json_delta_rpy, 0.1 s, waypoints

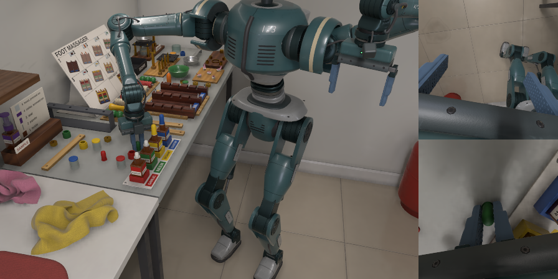R 402 -277 15, 0 -1 -100, -87 49 0, 16. L 305 396 373, 0 0 -100, 0 -100 0, 110. Base. Camera 1174 567 753, -70 -48 -53, -57 82 1

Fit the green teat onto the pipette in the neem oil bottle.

{"right": {"position": {"x": 0.0, "y": 0.0, "z": 4.0}, "rotation": {"roll": -0.2, "pitch": 0.0, "yaw": -0.3}, "grip": 0.12}, "left": {"position": {"x": 0.0, "y": -0.1, "z": 0.0}}, "base": {"forward": -0.1, "left": 0.0, "turn_left": 0.0}}
